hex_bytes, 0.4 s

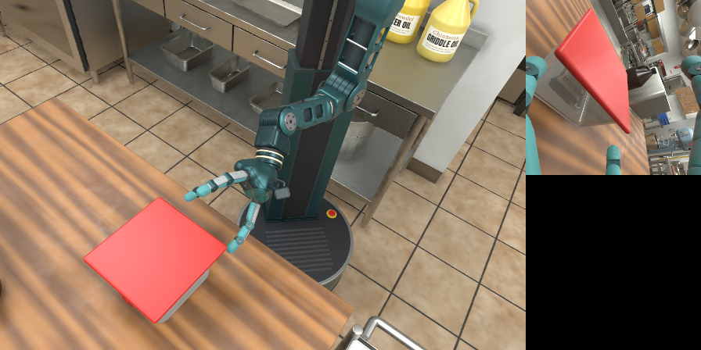R -47 618 426, -75 16 -64, -60 -56 57, 148, tips 0 -84 153, 73 42 152, -73 42 152. Camera 752, 7 76 65, 100 -10 0

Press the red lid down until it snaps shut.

860846893800800800000800800800800800800800800800
